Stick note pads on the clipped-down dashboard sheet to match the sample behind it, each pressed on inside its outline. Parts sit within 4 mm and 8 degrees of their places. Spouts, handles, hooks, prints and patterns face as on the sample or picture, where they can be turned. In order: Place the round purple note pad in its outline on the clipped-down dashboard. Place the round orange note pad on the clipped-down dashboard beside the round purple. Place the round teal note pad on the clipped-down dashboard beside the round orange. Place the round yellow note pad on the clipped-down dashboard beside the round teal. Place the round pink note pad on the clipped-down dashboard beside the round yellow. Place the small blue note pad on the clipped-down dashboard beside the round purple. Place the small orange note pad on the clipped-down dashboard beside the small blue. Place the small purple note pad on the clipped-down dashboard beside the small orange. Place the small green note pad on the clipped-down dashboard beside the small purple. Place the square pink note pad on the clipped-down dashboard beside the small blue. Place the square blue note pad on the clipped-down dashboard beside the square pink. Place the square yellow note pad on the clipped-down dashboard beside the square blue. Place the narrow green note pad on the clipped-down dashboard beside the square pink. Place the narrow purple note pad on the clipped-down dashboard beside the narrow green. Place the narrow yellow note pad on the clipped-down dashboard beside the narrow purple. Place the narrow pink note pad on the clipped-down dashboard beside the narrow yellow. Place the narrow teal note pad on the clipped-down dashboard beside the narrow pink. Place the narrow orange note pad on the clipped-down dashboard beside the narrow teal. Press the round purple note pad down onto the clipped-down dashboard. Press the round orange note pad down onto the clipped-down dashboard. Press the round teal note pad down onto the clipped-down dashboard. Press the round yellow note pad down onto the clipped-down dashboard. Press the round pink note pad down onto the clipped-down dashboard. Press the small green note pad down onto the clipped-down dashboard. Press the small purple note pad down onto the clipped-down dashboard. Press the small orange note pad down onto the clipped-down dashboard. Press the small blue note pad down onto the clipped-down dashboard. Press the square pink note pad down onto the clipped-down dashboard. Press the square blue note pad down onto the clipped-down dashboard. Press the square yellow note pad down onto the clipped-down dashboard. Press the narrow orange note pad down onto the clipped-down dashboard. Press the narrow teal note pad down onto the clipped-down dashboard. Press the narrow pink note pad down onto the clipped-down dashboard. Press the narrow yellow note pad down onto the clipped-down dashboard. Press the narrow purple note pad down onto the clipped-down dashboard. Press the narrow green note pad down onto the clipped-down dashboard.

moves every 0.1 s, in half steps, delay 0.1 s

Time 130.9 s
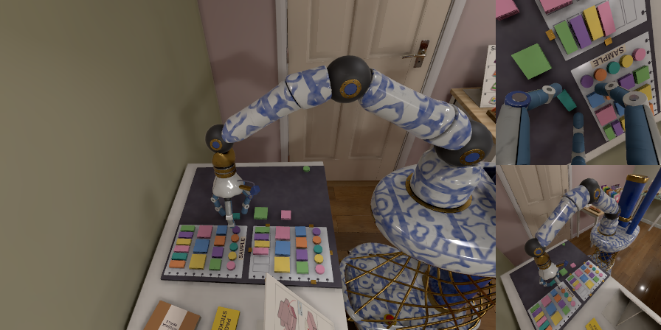C543 R470670382501597477414489451058t500463646i532518647m468519647e544574393

hold
R497500503
hold
hold
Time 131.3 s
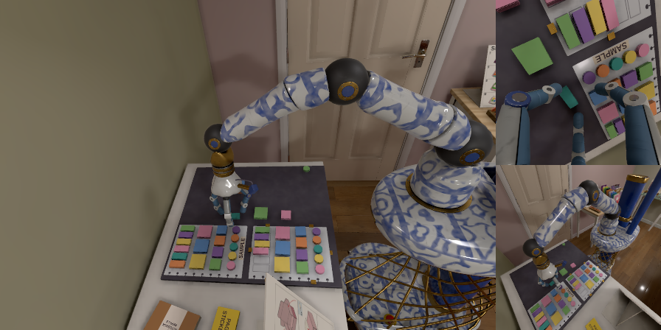C543 R469670383500597477414489451058t500463646i532518647m468519647e543576394

hold
R500508497503502500500
R497516497506504500500
R499520499506502500500
R500516500t500502500i497499500m502499500
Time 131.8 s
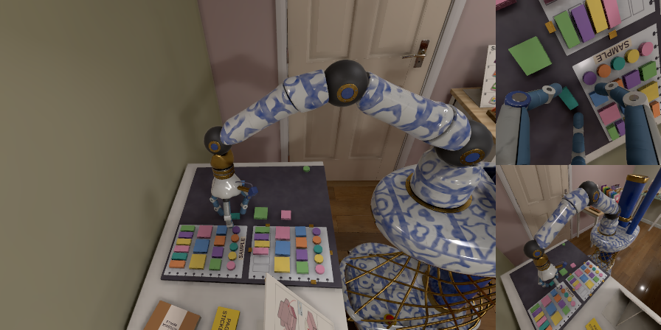C543 R469672382500598479413490452058t500463646i532518647m468519647e542577393

R500512500t500504500i495498500m504498500
R500510500
Rt500504500i496497500m504497500
R501504499t500499500i497498500m504497500
